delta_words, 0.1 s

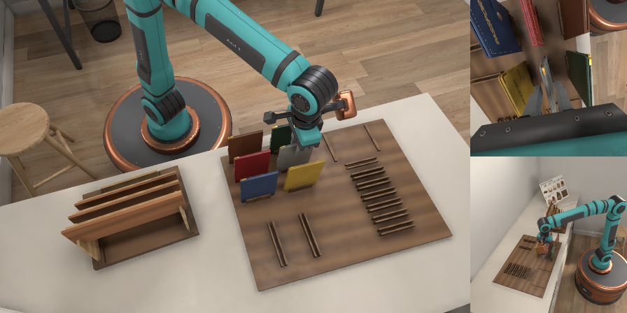R 155 798 494, 0 100 0, -26 0 97, 26. Base. Camera 930, -1 86 50, 100 1 0

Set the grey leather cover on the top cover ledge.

R right 1 down 14 away 1 tipaway 0 B500500500
